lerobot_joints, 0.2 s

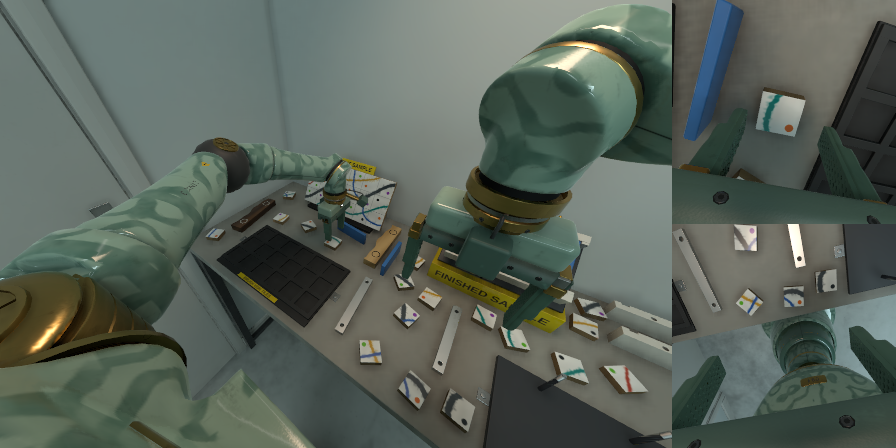R joints 124 9 -93 104 -95 103 -120, 348 24 308, 0 0 -100, 0 -100 0, 110. L joints 99 41 -118 61 -97 82 -94, 575 374 69, -1 -1 -100, -100 -5 1, 64. Torso joints 360. Base. Head 36 39. Camera 129 50 547, 63 45 -63, 58 -81 0
{"right_j1.pos": 124.1, "right_j2.pos": 9.5, "right_j3.pos": -93.0, "right_j4.pos": 103.7, "right_j5.pos": -94.6, "right_j6.pos": 103.3, "right_j7.pos": -120.0, "right_grip.pos": 100, "left_j1.pos": 98.5, "left_j2.pos": 40.8, "left_j3.pos": -118.1, "left_j4.pos": 60.9, "left_j5.pos": -97.3, "left_j6.pos": 81.5, "left_j7.pos": -94.3, "left_grip.pos": 58, "t1.pos": 359.8, "forward.pos": 0.0, "left.pos": 0.0, "turn_left.pos": 0.0, "pan.pos": 35.6, "tilt.pos": 39.1}

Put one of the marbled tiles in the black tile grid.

{"right_j1.pos": 124.1, "right_j2.pos": 9.5, "right_j3.pos": -93.0, "right_j4.pos": 103.7, "right_j5.pos": -94.6, "right_j6.pos": 103.3, "right_j7.pos": -120.1, "right_grip.pos": 100, "left_j1.pos": 97.8, "left_j2.pos": 40.7, "left_j3.pos": -117.9, "left_j4.pos": 60.9, "left_j5.pos": -97.5, "left_j6.pos": 80.4, "left_j7.pos": -93.5, "left_grip.pos": 58, "t1.pos": 359.8, "forward.pos": 0.0, "left.pos": -0.1, "turn_left.pos": 0.0, "pan.pos": 35.6, "tilt.pos": 39.1}
